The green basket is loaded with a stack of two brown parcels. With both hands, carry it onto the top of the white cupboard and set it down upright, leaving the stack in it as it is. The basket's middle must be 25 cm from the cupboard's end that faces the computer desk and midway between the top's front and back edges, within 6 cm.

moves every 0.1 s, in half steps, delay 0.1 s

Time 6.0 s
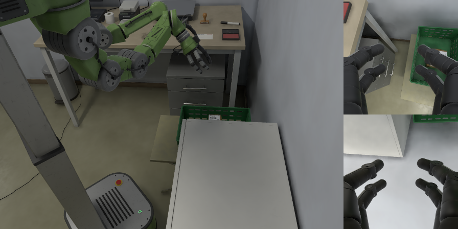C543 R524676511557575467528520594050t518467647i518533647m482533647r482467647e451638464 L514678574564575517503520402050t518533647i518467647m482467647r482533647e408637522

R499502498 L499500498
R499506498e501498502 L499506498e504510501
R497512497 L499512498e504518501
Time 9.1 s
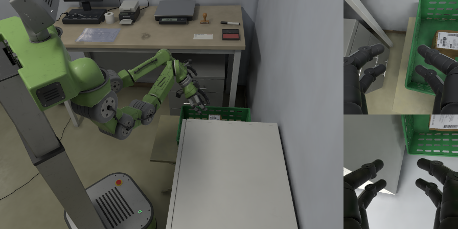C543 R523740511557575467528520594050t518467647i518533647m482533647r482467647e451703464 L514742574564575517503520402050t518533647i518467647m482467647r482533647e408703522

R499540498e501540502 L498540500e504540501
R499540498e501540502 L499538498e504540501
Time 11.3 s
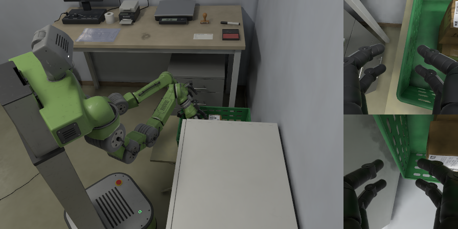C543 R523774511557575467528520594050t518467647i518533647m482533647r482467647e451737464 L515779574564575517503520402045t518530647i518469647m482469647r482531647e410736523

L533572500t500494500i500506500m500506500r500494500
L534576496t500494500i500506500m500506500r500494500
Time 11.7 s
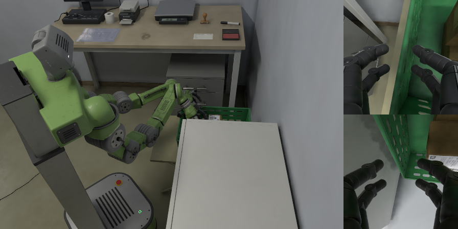C543 R523774511557575467528520594050t518467647i518533647m482533647r482467647e451737464 L522794574564575517503519402031t518523647i518476647m482476647r482524647e417734525

R499498498 L516536496t500494500i500506500m500506500r500494500
L509522496t500494500i500506500m500506500r500494500
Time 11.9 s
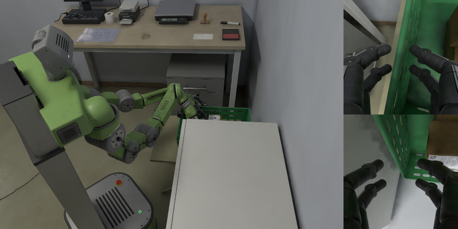C543 R523774511557575467528520594050t518467647i518533647m482533647r482467647e451737464 L525799573564575517503520402024t518519647i518479647m482479647r482521647e420733526

L503512497t500494500i500506500m500506500r500494500
L500504498t500494500i500506500m500506500r500494500
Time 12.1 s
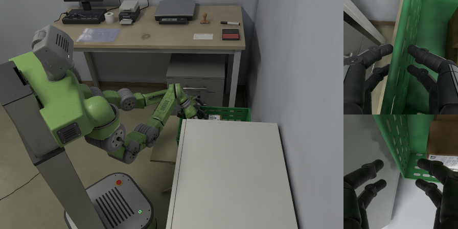C543 R523774511557575467528520594050t518467647i518533647m482533647r482467647e451737464 L526802573564575517503520402017t518515647i518483647m482483647r482517647e421732526

Lt500494500i500506500m500506500r500494500
Lt500494500i500506500m500506500r500494500
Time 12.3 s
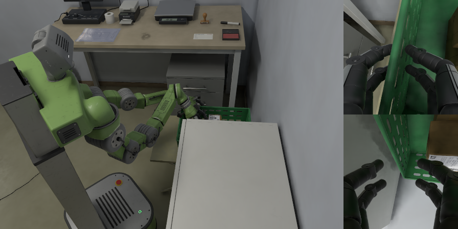C543 R523774511557575467528520594050t518467647i518533647m482533647r482467647e451737464 L526802573564575517503520402010t518512647i518486647m482486647r482514647e421732526

Lt500499500i500506500m500506500r500494500
Li500506499m500506499r500499499
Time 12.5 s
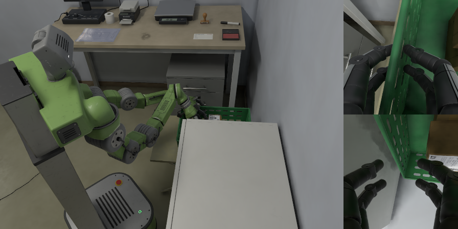C543 R523774511557575467528520594050t518467647i518533647m482533647r482467647e451737464 L526802573564575517503520402005t518510648i518489647m482489647r482512647e421732526

Lt500498499i500502499m500504499r500497499
Lt500484492i500519490m500518490r500479489
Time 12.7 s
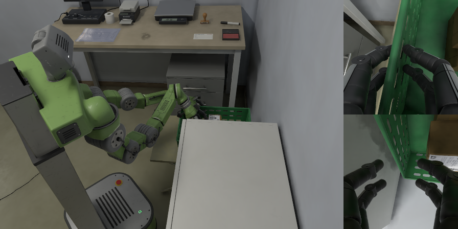C543 R523774511557575467528520594050t518467647i518533647m482533647r482467647e451737464 L526802573564575517503520402004t518511647i518491647m482492647r482512647e421732526

Lt500471483i500535476m500534477r500461475
Lt500464475i500545463m500543464r500452462
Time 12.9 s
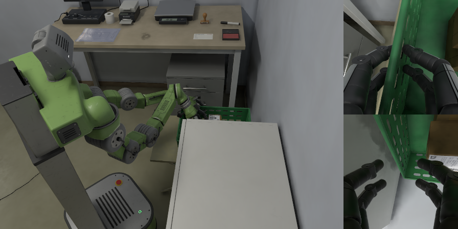C543 R523774511557575467528520594050t518467647i518533647m482533647r482467647e451737464 L526802573564575517503520402000t518508646i518492646m482493646r482509646e421732526

Lm500543464r500455463
Lt500468477m500544463r500456464
Lt500468478i500545463
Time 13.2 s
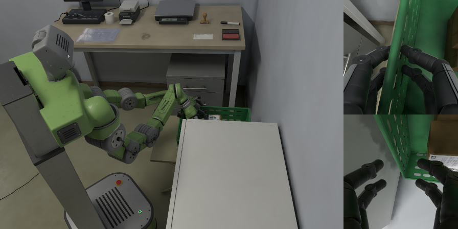C543 R523774511557575467528520594050t518467647i518533647m482533647r482467647e451737464 L526802573564575517503519402000t518506645i518492646m482493646r482508646e421732526

L497496503r500456465
L494496509
L489496518
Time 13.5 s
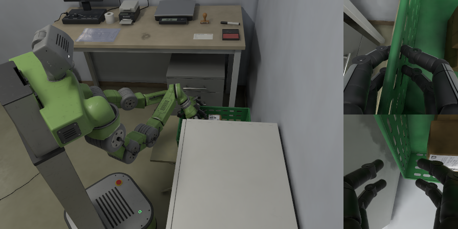C543 R523774511557575467528520594050t518467647i518533647m482533647r482467647e451737464 L526802574564575517503519402000t518506645i518492646m482493646r482508646e421732527

L488496526
L484496533
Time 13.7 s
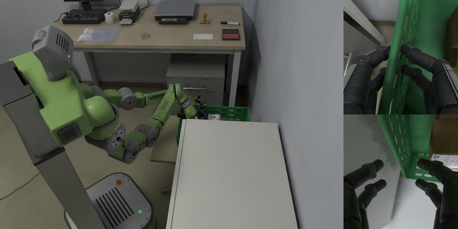C543 R523774511557575467528520594050t518467647i518533647m482533647r482467647e451737464 L525802576564575517503519402000t519506645i518492646m482493646r482508646e421731528

L483496537
L483496535
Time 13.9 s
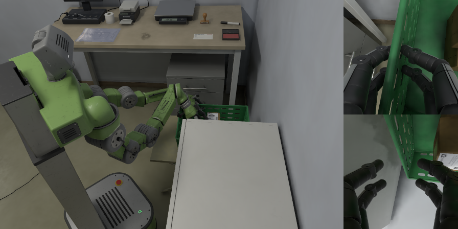C543 R523774511557575467528520594050t518467647i518533647m482533647r482467647e451737464 L523802580564575517503519402000t519506645i518492646m482493646r482508646e421730531

L485496527
L489496520
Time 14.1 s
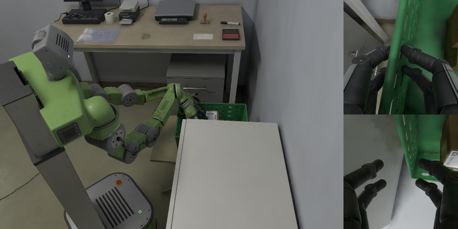C543 R523774511557575467528520594050t518467647i518533647m482533647r482467647e451737464 L522802583564575517503519402000t519506645i518492646m482493646r482508646e421729532

L493496513
Li500546462
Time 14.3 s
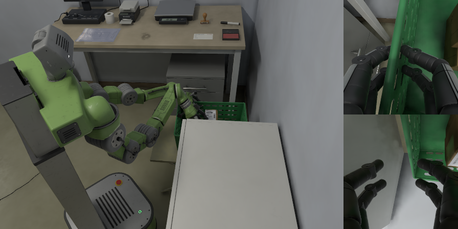C543 R523774511557575467528520594050t518467647i518533647m482533647r482467647e451737464 L521802585564575517503519402000t519506645i518492646m482493646r482508646e421728534

hold
hold
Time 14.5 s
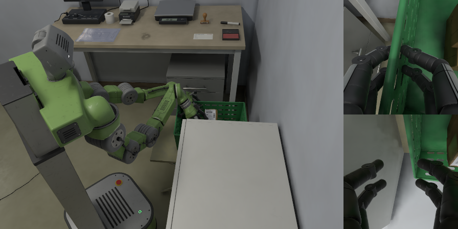C543 R523774511557575467528520594050t518467647i518533647m482533647r482467647e451737464 L521802586564575517503519402000t519506645i518492646m482493646r482508646e421728534

R510518500500498500500t500505500i500495500m500495500r500505500
R520540501
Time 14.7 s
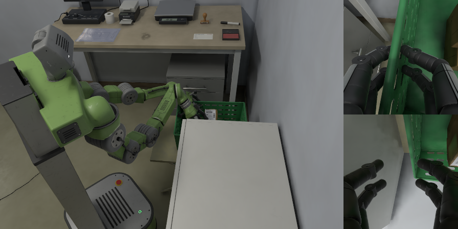C543 R524775511557575467528520594049t518468647i518532647m482532647r482468647e451737464 L521802586564575517503519402000t519506645i518492646m482493646r482508646e421728534

R531560499500496500500t500505500i500495500m500495500r500505500 L498496500
R535572498t500505500i500495500m500495500r500505500
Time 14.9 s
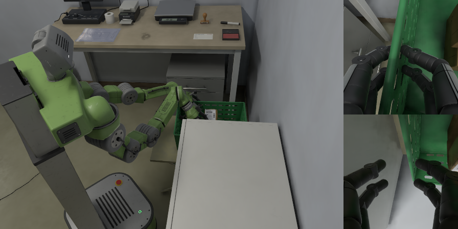C543 R528782511557575467527520594041t518472647i518529647m482528647r482471647e453738465 L521802586564575517503519402000t519506645i518492646m482493646r482508646e421728534

R538574497t500505500i500495500m500495500r500505500
R534570496t500505500i500495500m500495500r500505500
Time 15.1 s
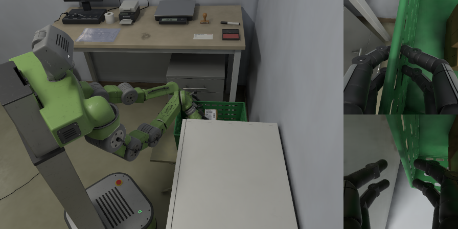C543 R532790511557575467527521594035t518475647i518526647m482526647r482474647e455737466 L521802586564575517503519402000t519506645i518492646m482493646r482508646e421728534

R525554498t500505500i500495500m500495500r500505500
R517536496t500505500i500495500m500495500r500505500 Lt500469479i500546461
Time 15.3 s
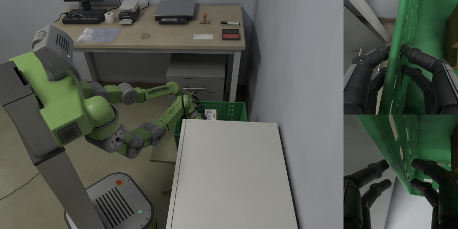C543 R535797511557575467527521594029t518478647i518523647m482523647r482477647e457737467 L521802586564575517503519402000t519506645i518492646m482493646r482508646e421728534

R511520498t500505500i500495500m500495500r500505500
R504512499t500505500i500495500m500495500r500505500
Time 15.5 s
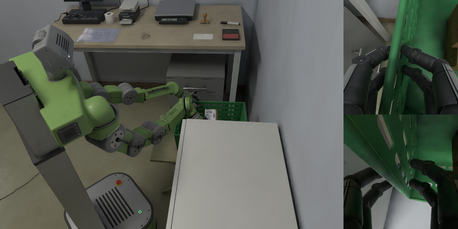C543 R536799510557575467527521594023t518481647i518520647m482520647r482480647e458736468 L521802586564575517503519402000t519506645i518492646m482493646r482508646e421728534

R502504499t500505500i500495500m500495500r500505500
Rt500505500i500495500m500495500r500505500
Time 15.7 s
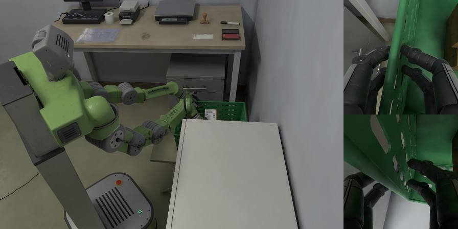C543 R537800511558575468526520594017t518484647i518517647m482517647r482483647e459736468 L521802586564575517503519402000t519506645i518492646m482493646r482508646e421728534

Rt500505500i500495500m500495500r500505500
Rt500505500i500494500m500495500r500506500
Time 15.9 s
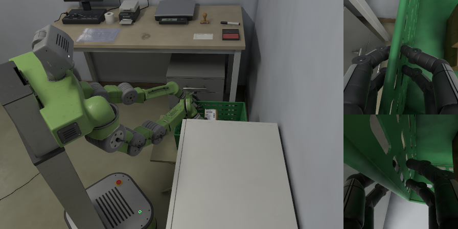C543 R537800510558575468526520594011t518487647i518515647m482514647r482485647e459736467 L521802586564575517503519402000t519506645i518492646m482493646r482508646e421728534

Rt500505500i500494500m500494500r500506500
Rt500505500i500494500m500494500r500506500
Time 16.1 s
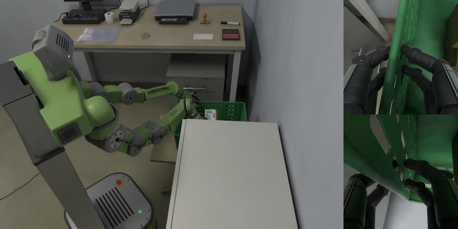C543 R537800510558575468526520594005t518490647i518512647m482511647r482489647e459736467 L521802586564575517503519402000t519506645i518492646m482493646r482508646e421728534

Rt500505500i500499500m500494500r500506500
Rt500501500i500497499m500498499r500503499
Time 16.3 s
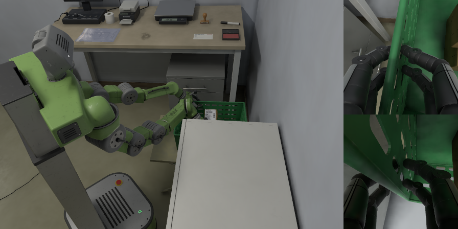C543 R537800511558575468526520594003t518492647i518511648m482509648r482490648e459736467 L521802586564575517503519402000t519506645i518492646m482493646r482508646e421728534

Rt500513493i500478489m500480489r500521489
Rt500525483i500461474m500463474r500537474
Rt500533476i500453461m500455462r500546461
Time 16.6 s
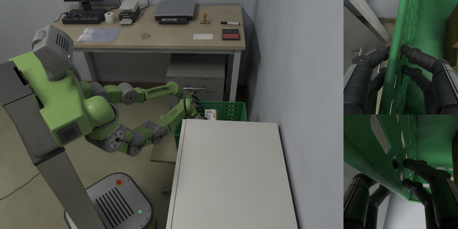C543 R537800511558575468526520594000t518493646i518510647m482508646r482492647e459736467 L521802586564575517503519402000t519506645i518492646m482493646r482508646e421728534

Ri500454463m500456464
Rt500531477i500455464m500457465r500544463
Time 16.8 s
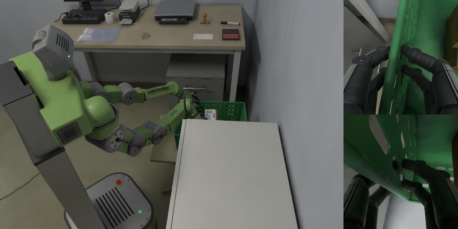C543 R537800511558575468526520594000t518494646i518509646m482507645r482492646e459736467 L521802586564575517503519402000t519506645i518492646m482493646r482508646e421728534

hold
hold
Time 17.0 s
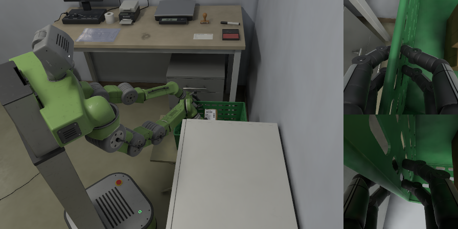C543 R537800511558575469526519595000t519494646i518509646m482507645r482492646e459736467 L521802586564575517503519402000t519506645i518492646m482493646r482508646e421728534

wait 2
R496494499
hold
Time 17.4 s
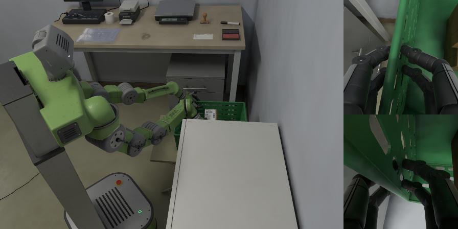C543 R537800511558575469526519595000t519494646i518509646m482507645r482492646e458737467 L521802586564575517503519402000t519506645i518492646m482493646r482508646e421728534

hold
hold
R499490498 L497494497t500470480i500546460m500544462
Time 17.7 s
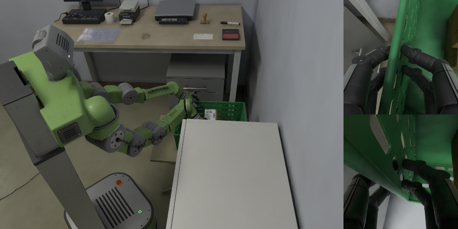C543 R537800511558575469526519595000t519494646i518509646m482507645r482492646e458737467 L521802586564575517503519402000t519506645i518492646m482493646r482508646e421728534

R499482498e503486505 L497486497e500492498
R499472498e503472505 L499472498e502478500
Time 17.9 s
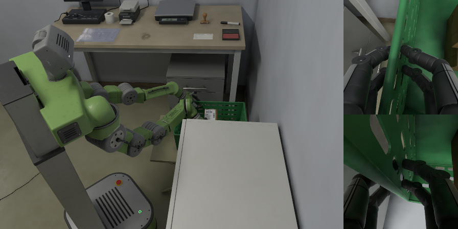C543 R537799510558575469526520595000t519494646i518509646m482507645r482492646e458736467 L521802586563576517503519402000t519506645i518492646m482493646r482508646e421728534

R498460500e504458507 L499458498e502464500
R496446499e503454505 L497448497e500462498
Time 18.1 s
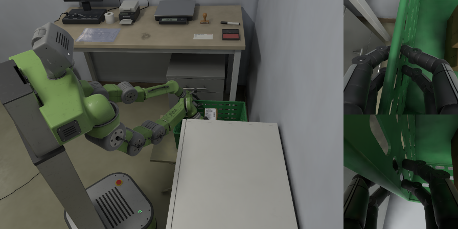C543 R537796511558576469526520595000t519494646i518509646m482507645r482492646e458733467 L521798586563576516503519402000t519506645i518492646m482493646r482508646e421725534

R496438499e501452504 L497438497e495464495
R496442499e503450505 L497440497e497462497
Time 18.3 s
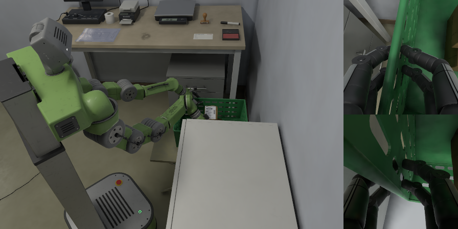C543 R537790511558576469526520595000t519494646i518508646m482507645r482492646e458729466 L521792586563576517503519402000t519506645i518492646m482493646r482508646e420721533

R498450500e504448507 L497448497e500456498
R499452498e504448507 L497452497e502454500
